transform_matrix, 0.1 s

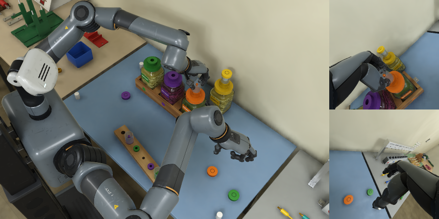R 496 -419 253, -1 0 -100, 71 -70 -1, 85, tips 17 -4 124, 28 97 125, 6 98 124, -13 40 66. L 602 -108 230, 3 0 -100, -100 -1 -3, 26, tips 17 -28 122, 26 -69 124, 6 -72 124, -14 -43 56. Base. Camera -1 -706 1207, 35 47 -81, 81 -58 1
right matrix: 0.701 0.713 -0.010 0.496 0.713 -0.701 -0.003 -0.419 -0.009 -0.005 -1.000 0.253; gripper: 0.085; thumb: 0.017 -0.004 0.124; index: 0.028 0.097 0.125; middle: 0.006 0.098 0.124; ring: -0.013 0.040 0.066
left matrix: 0.006 -0.999 0.034 0.602 -1.000 -0.006 0.004 -0.108 -0.004 -0.034 -0.999 0.230; gripper: 0.026; thumb: 0.017 -0.028 0.122; index: 0.026 -0.069 0.124; middle: 0.006 -0.072 0.124; ring: -0.014 -0.043 0.056
base: 0.000 0.000 0.000

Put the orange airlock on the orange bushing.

right matrix: 0.701 0.713 -0.014 0.499 0.713 -0.701 -0.002 -0.420 -0.011 -0.008 -1.000 0.251
left matrix: 0.004 -1.000 0.016 0.601 -1.000 -0.004 0.013 -0.108 -0.013 -0.016 -1.000 0.206; gripper: 0.011; thumb: 0.022 -0.068 0.104; index: 0.024 -0.048 0.117; middle: 0.006 -0.050 0.116; ring: -0.013 -0.043 0.056
